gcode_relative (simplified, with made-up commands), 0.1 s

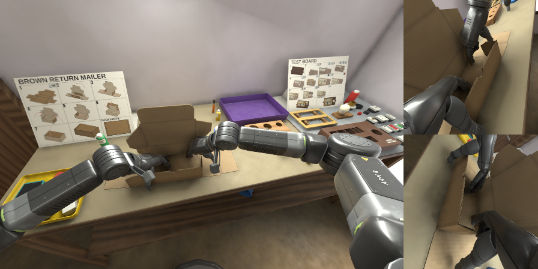R 506 -123 21, 23 -21 -95, 50 86 -6, 66, tips 15 -12 123, 16 94 126, 6 43 75, -10 40 66, -21 39 60. L 457 58 18, -5 -5 -100, -76 65 1, 96, tips 15 7 123, 21 -105 124, 4 -106 125, -13 -106 122, -28 -104 102. Base. Camera 112 -20 541, 71 -18 -69, -23 -97 2

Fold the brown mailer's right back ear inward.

T1 G91 G1 X0.8 Y0.9 Z-0.5 A-0.1 B-0.4 C-0.3 S66.2
T2 G91 G1 X0.0 Y0.0 Z0.0 A0.0 B0.0 C0.0 S83.6
